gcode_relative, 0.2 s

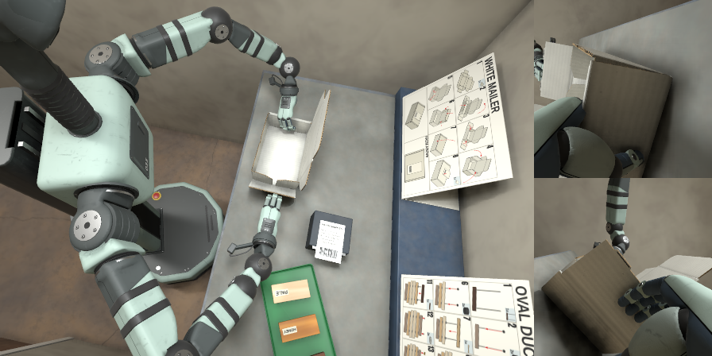R 437 -150 891, 24 54 -81, 32 74 59, 63, tips 13 1 105, 18 77 105, 3 77 106, -10 78 103. L 569 169 834, 32 -26 -91, 54 84 -6, 3, tips 13 -33 103, 18 -50 105, 5 -48 105, -11 -48 102. Base. Camera 347 -388 1744, 11 37 -92, 99 -16 5

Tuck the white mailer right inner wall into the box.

T1 G91 G1 X6.1 Y13.8 Z6.7 A-0.6 B0.3 C-0.1 S69.6
T1 M100 (thumb) 0.0 -2.0 0.0
T1 M100 (index) 0.0 3.4 0.1
T1 M100 (middle) 0.0 4.2 -0.9
T1 M100 (ring) 0.0 3.3 0.1
T2 G91 G1 X0.0 Y0.0 Z0.0 A0.0 B0.0 C0.0 S0.0
T2 M100 (ring) -0.2 1.1 -0.6
